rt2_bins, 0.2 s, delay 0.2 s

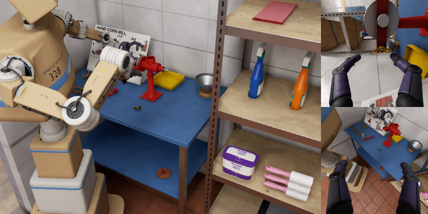R 357 -28 415, -18 76 -63, 96 28 7, 126, tips 0 -74 146, 0 74 147. L 355 594 219, 89 -46 0, 0 0 -100, 72, tips 0 47 146, 0 -42 147. Base. Camera 601 -1208 1104, -7 82 -57, 100 6 -2

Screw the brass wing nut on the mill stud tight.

0 128 128 128 128 128 128 0 128 128 128 128 128 128 128 127 147 128 127 128 0 128 127 129 128 128 128 128 128 128
